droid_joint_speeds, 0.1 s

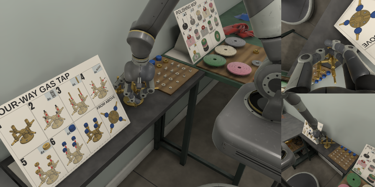R joints -2 24 7 126 -29 27 -13, 516 40 100, 14 -8 -99, 82 56 7, 0, tips 0 -9 175, 30 -2 174, 0 9 178, -30 105 172. Torso joints 755. Base. Camera 8 666 727, 49 -62 -61, -79 -62 0

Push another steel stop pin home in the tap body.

[0.02, 0.01, 0.01, -0.03, 0.01, 0.02, -0.03, 1.00, 0.000, 0.000, 0.000, 0.000, 0.000, 0.000, 0.000, 0.000, 0.000, 0.000, 0.000, 0.000, 0.000, 0.000, 0.000, 0.00]
